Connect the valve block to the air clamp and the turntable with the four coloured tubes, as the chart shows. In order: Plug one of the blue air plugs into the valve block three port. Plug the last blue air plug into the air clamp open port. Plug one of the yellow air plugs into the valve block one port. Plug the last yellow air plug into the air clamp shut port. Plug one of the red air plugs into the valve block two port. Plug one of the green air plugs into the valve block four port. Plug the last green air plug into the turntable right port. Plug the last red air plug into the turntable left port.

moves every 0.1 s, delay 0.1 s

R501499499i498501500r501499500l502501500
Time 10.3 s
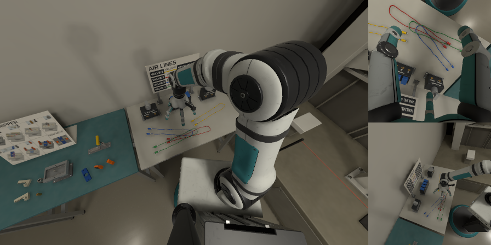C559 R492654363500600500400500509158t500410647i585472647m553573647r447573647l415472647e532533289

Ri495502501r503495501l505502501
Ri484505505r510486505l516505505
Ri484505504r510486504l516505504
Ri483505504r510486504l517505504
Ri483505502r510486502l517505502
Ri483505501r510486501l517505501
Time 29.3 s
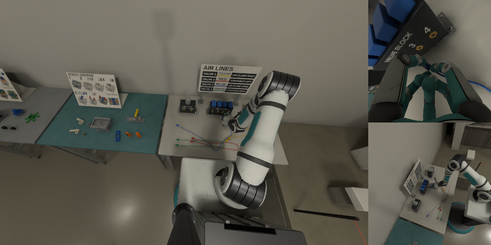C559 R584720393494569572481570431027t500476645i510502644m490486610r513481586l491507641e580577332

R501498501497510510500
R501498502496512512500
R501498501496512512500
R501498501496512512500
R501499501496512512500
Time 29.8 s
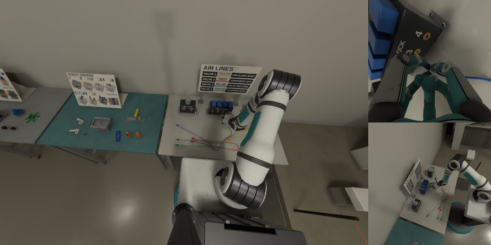C559 R584720394494572569456561434027t500476645i510502644m490486610r513481586l491508641e579575331

R501499500496511512500
R501498501496511512500
R502498502496512512500
R502498502496511511500
R501498500498507507500
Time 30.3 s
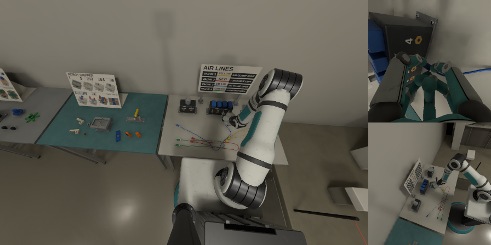C559 R585719395492575565430543442027t500476645i510502644m490486610r513481586l491508641e579574331

hold
R500499499500500500500
hold
hold
R500499502501499500500
R500499506501498500500
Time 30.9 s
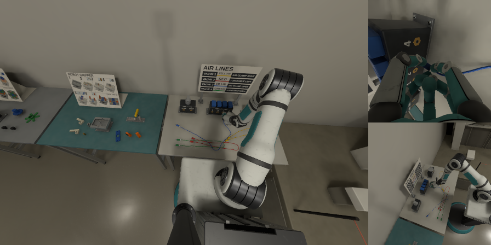C559 R585719396492576565427539445027t500476645i510502644m490486610r513481586l491508641e579573330

R500500507501498500500
R500500506
R498501504
R497501504
R496502503
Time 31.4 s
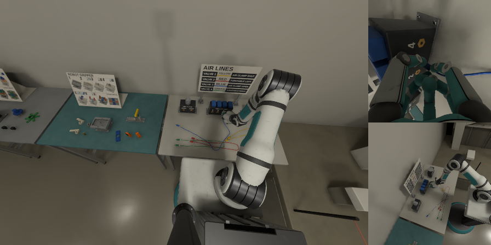C559 R584720399490575565428540443027t500476645i510502644m490486610r513481586l491508641e579575331

R497502503
R499500502502501499500
R501498503504502498500
R501498503506505496500
R501498504508506494500
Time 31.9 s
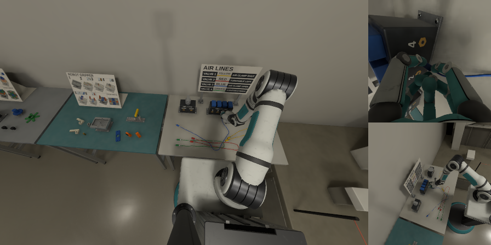C559 R584721401492574567428542445027t500476645i511505644m490486610r513481586l492509640e578576333

R501498505507505494500
R502497506505504496500
R503496508
R502498506
R502498503501500500500
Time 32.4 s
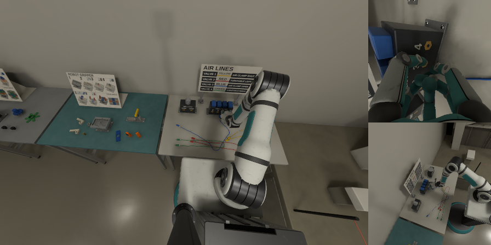C559 R585720404503567574427552455027t500476645i507504642m490486610r513481586l497508638e575578335

Rt500501498
R501498501t500502496
hold
Rt500500497
Rt500496499
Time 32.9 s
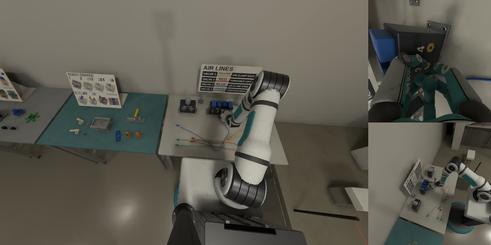C559 R585719405503567574427553456024t500481640i507504642m490486610r513481586l497508638e575579335

R500499498t500492500
R500499495t500489501
R500499493t500490500
Rt500496499
R500499497t500508496
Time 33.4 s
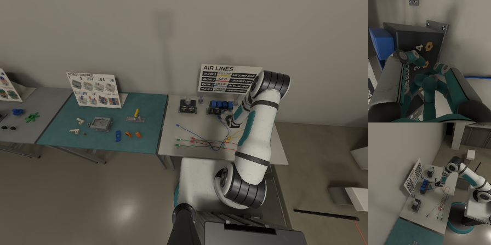C559 R585719403503567574427553456030t500471639i507504642m490486610r513481586l497508638e575578335

Rt500513495
Rt500511497
Rt500494500i505492501l490488508
Rt500491501l493489504
Rt500492501i506494501l493491503
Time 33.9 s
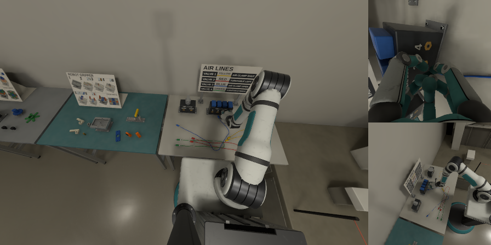C559 R585719403503567574427553456024t500480635i507502643m490486610r513481586l496505639e575578335

Ri509496502l492495502
Ri510497503l490496503
Ri510497503l489496504
hold
hold
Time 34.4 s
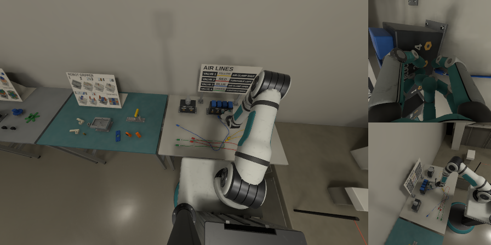C559 R585719403503567574427553456030t500472636i519494646m490486610r513481586l482494645e575578335

hold
hold
R500500493t500500501l499500500
R499501487
R498501485t500499501
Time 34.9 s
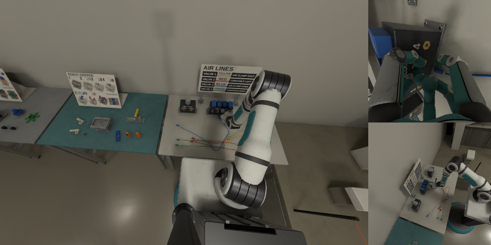C559 R585720401503567574427553456030t500472636i523493647m490486610r513481586l477493647e575578334

R498501487t500499501
R500501492
R500500496
Rt500499501
hold
R501498498t500499502
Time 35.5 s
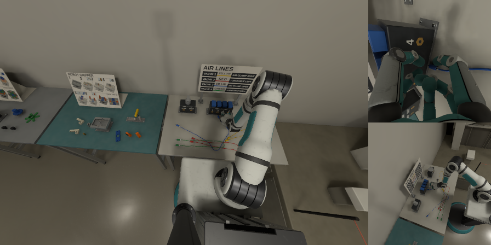C559 R584720397503567574427553456031t500471638i523493647m490486610r513481586l477493647e576578334

R504493491500501500500
R507487484499501499500t500499502
R508484481499493494500t500499502
R507485481499482487500t500498502
R503492483499474482500t500498502
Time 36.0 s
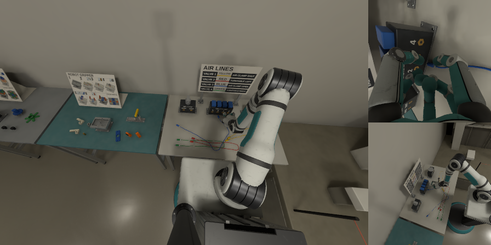C559 R587715390502568574434557450032t500469641i523493647m490486610r513481586l477493647e578573331

R498500486499469480500t500498502
R495507493500468480500t500498502
R493510498501469481500t500498502
R493510502502473484500t500497502
R494508504503477487500t500496502
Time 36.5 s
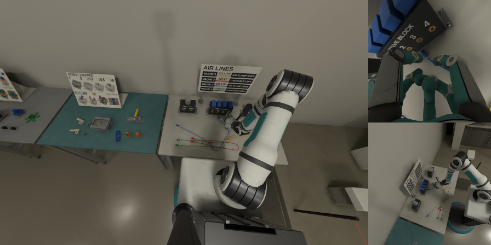C559 R584717386487570570494570429034t500466644i523493647m490486610r513481586l477493647e584573327

R495507505503483491500t500496502
R495507506502489494500
R496504503501494497500
hold
R500499499
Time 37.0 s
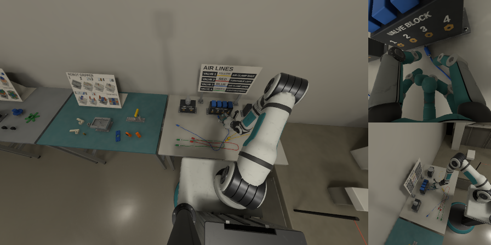C559 R581721389479570569519572433037t500461647i523493647m490486610r513481586l477493647e586577329

hold
Rt500511500
Rt500512500
Rt500510500
hold
hold
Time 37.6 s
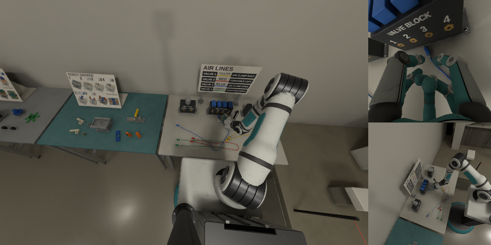C559 R581721389479570569519572433030t500472647i523493647m490486610r513481586l477493647e586577329

hold
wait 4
R498506507
R496513515
R494518520500500499500
R495520519501500499500
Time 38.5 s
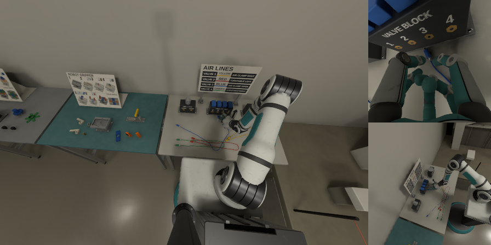C559 R580725393479570569519572433029t500474647i523493647m490486610r513481586l477493647e585581332

R496518514
R498514508
R499508504
hold
hold
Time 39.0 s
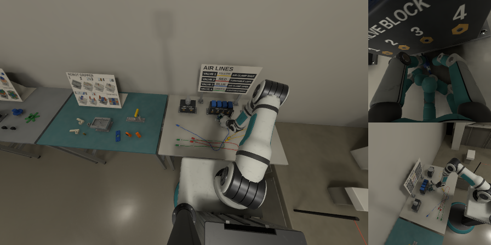C559 R579733399480569569520572434029t500474647i522492646m490486610r513481586l477492646e583590336

R500498499500495500500i502501501l499501501
R501496500500491500500i503502501l498502501
R502497500500490500500
R502500500500492500500i500500499l500500499
hold
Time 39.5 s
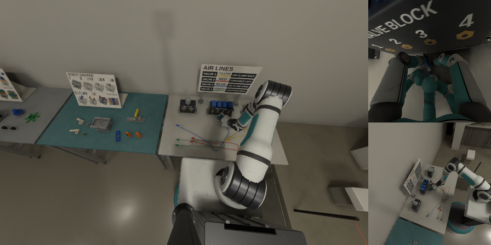C559 R579732400472569567528572437029t500474647i525494647m490486610r513481586l476494647e585590335

Ri498499499l501499499
Ri498498500l501499500
Ri495501500l504501500
Ri493502500l507502500
Ri492504499l509503499
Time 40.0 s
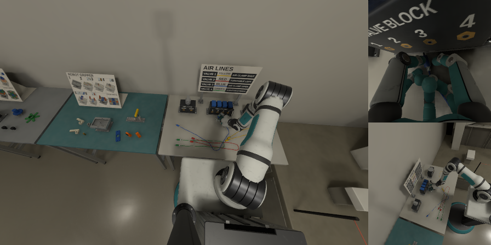C559 R579732400470569566529572437029t500474647i522492646m490486610r513481586l477492647e586591335

Ri491504498l508504499
Ri490505496l509505497
Ri490506495l510506495
Rt500501499i489506494l510507494
Rt500502498i489506493
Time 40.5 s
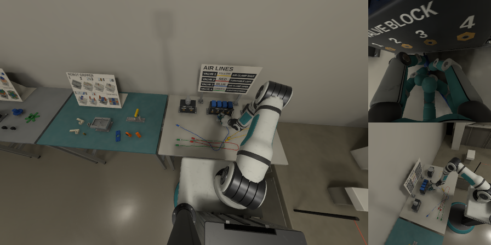C559 R579732400470569566529572437029t500474647i510497644m490486610r513481586l489496645e586590335

Rt500502498i488505492
Rt500502499l507504496
Ri489504493
Rl508503496
hold
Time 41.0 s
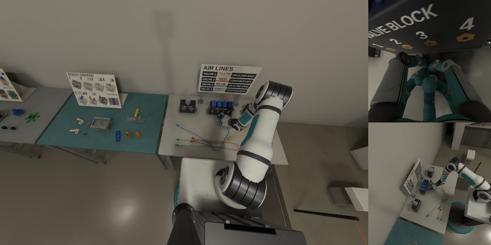C559 R579732400470569566529573437027t500477645i509498644m490486610r513481586l489497645e586590335

Ri492503497l507503499
Ri487504492l513504493
Ri487504491l512504492
Ri486504490l512504491
hold
hold
Ri487504491
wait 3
R499496494
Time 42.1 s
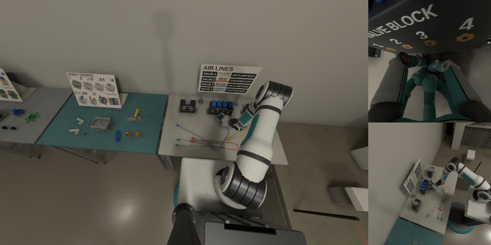C559 R579732400470569566529573437027t500477645i509498644m490486610r513481586l489497645e586590335

R499490488499501501500
R499482483498507503500
R499478480496513505500
R499477479496518507500
R501480479496521508500
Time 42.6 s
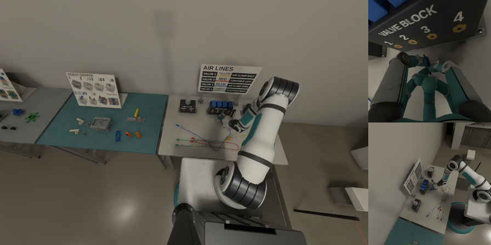C559 R579725393474570567519571432027t500477645i509501644m490486610r513481586l489500645e585582332

R505483479496523507500
R508487482497522506500
R509495499500516504500
R509502517502510502500
R506505523503504500500
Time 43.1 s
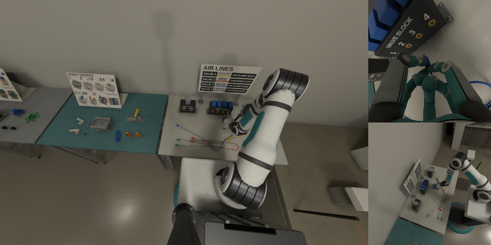C559 R582718386492571570484568429027t500477645i509501644m490486610r513481586l489500645e581573329

R503504519503500499500
R501502509
hold
hold
R502498501501498499500
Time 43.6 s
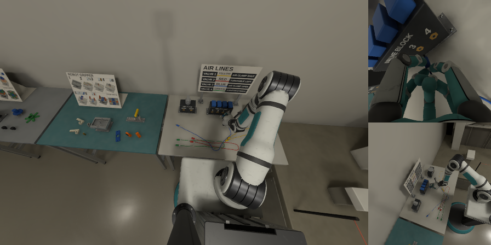C559 R584720394494569572482571432027t500477645i509501644m490486610r513481586l489500645e580577332

R503497505501497499500
R503497506501498500500
R501498506
R500499506
R499500506
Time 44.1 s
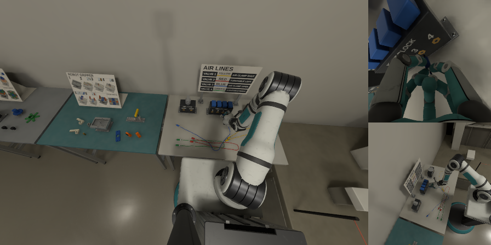C559 R585719397492568573484572432027t500477645i509501644m490486610r513481586l489500645e581577332

R498502504
R498503502
R498503502
R498503502
R500501503502500500500
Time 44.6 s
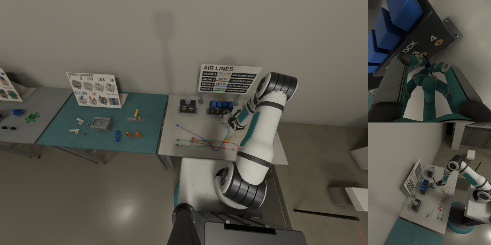C559 R584721399492568573484572432027t500477645i509501644m490486610r513481586l489500644e580579333

R501498504505501500500
R502497504509501500500
R502498504511502499500
R502498505510502499500
R501498507507501500500
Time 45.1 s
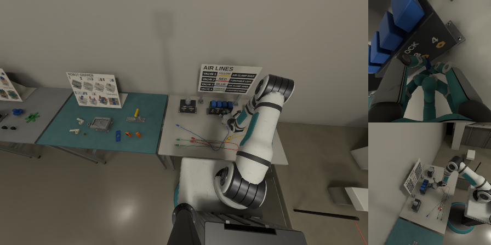C559 R584721401493561579483577438027t500477645i509504643m490486610r513481586l489503644e581583335

R502496508505501500500
R502496509
R502496510
R503496510
R503496510l513493495
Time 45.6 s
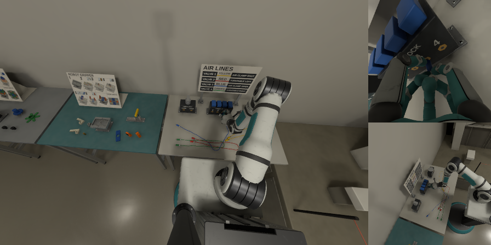C559 R584720402495555583483582445027t500477645i509508642m490486610r513481586l488508642e581585336

Ri487493494
R501498506i487494494
hold
hold
R500501502
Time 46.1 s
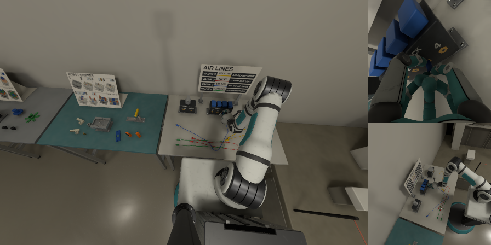C559 R585719403495555583483582445027t500477645i509508642m490486610r513481586l488508642e581585336

R499504498
R499504495
R499502494
R500501495500500500500
R500500496
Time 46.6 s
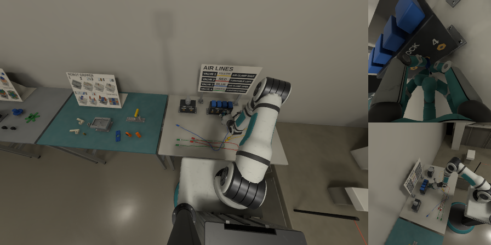C559 R584721401495554584483582446027t500477645i509501644m490486610r513481586l489501644e582586335

hold
Rl513502492
Ri505498500l494498500
Ri507498500l493498500
hold
Ri507497500l493497500
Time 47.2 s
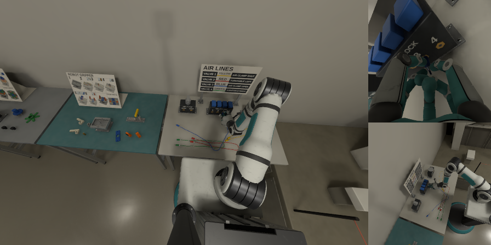C559 R584721400495554584483582446027t500477645i513498644m490486610r513481586l485498644e582586335

Ri507496501l492496501
Ri508495502l494496502
hold
Ri503498502l499498501
hold
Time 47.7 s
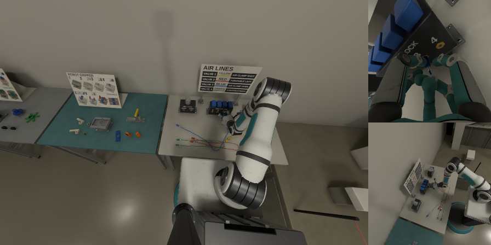C559 R584721400495554584483582446027t500477645i523493646m490486610r513481586l477493646e582586335

hold
R500491491499501500500
R499482482t500499500
R488478476498498500500t500498501
R473479474496493500500t500497502
R456485478495487499500
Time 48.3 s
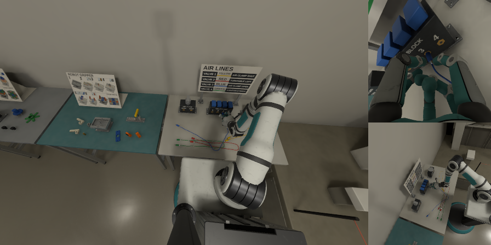C559 R582715394495556583483581444027t500476645i523493647m490486610r513481586l477493646e581579332

R446492483495482498500
R441497486496478496500
R440500488497475496500
R441502488498474496500
R441504488498473495500
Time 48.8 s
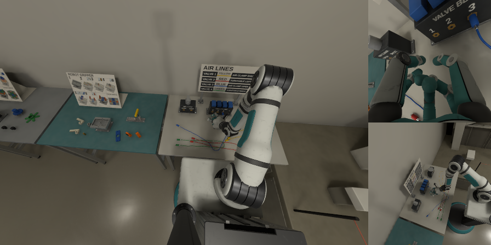C559 R553711385472563572508576436029t500473647i523493647m490486610r513481586l477493646e569570332

R441507488499472494500
R442509489500473495500
R444511489501474496500
R446511489502476496500
R453510490502480497500
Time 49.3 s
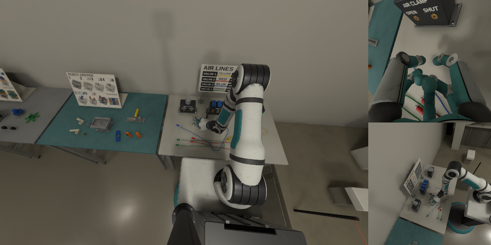C559 R521716379448568551545573449029t500473647i523493647m490486610r513481586l477493646e553572336

R460509492501484498500
R470507494501488499500
R478504494500493500500
R488502496500497501500
hold
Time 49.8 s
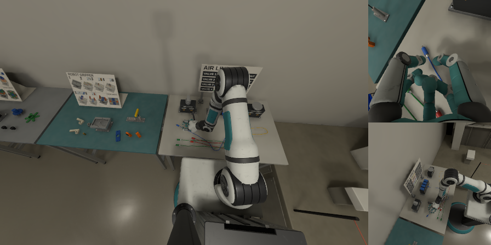C559 R501721374439570537560572464029t500473647i523493647m490486610r513481586l477493646e541576338

hold
hold
hold
R494505504500499500500
R487512509
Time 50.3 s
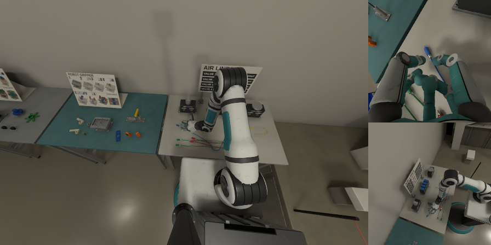C559 R500721374438569537560572465029t500473647i523493647m490486610r513481586l477493646e540577339

R483517511
R483519510
R488518507
R493515504
R497508501
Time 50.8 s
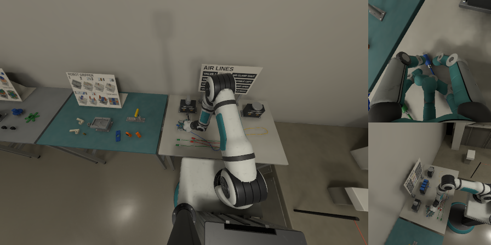C559 R492730380438570536560572465029t500473647i523493647m490486610r513481586l477493646e534586342

hold
Ri501501500l500500501
R501500499500499500500
Ri501502500l499501501
hold
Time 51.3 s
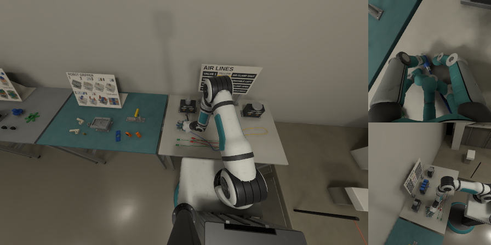C559 R491732380438569536560572465029t500473647i523492647m490486610r513481586l477492646e533588342

R501499499i501503500l498502501
R501497499i502504501l498503501
R501496498
R501498498l499502500
R501500499i499499500l501499499
